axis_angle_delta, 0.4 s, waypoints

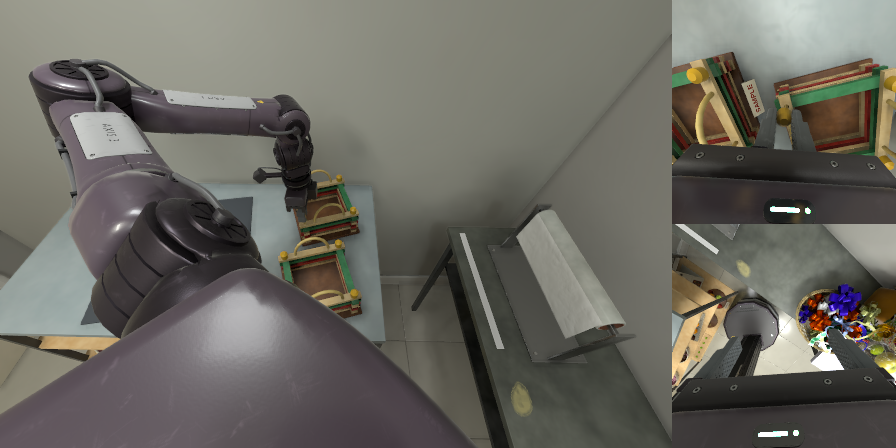R 381 -342 414, 0 0 -100, 0 -100 0, 110. L 335 482 131, 0 0 -100, 69 72 0, 17. Base. Head 50 52. Camera 103 59 695, 39 47 -79, 77 -64 0

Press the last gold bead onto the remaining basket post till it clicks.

right position: -0.1 0.0 0.0; rotation: 0.59 -0.80 -0.07 0.1
left position: 0.3 0.0 -0.8; rotation: 0.47 -0.52 0.71 0.4; gripper: 0.0
base: 0.0 0.0 0.0
head: -1.0 0.0
